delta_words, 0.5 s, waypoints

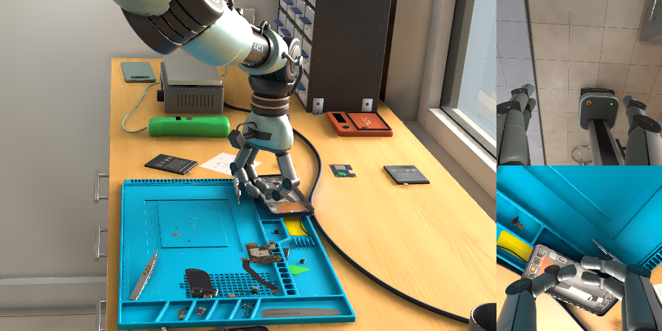R 58 563 1225, 0 100 -2, -75 1 66, 5, tips 0 -12 129, 12 10 131, -12 10 130. L -817 435 1240, 0 100 0, 99 0 15, 126, tips 0 75 145, 12 -74 147, -12 -74 147. Camera 577, 2 38 92, 100 -6 0

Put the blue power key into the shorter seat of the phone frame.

R up 5 open 8t500496500i500505500m500505501 L right 0 tipaway 0
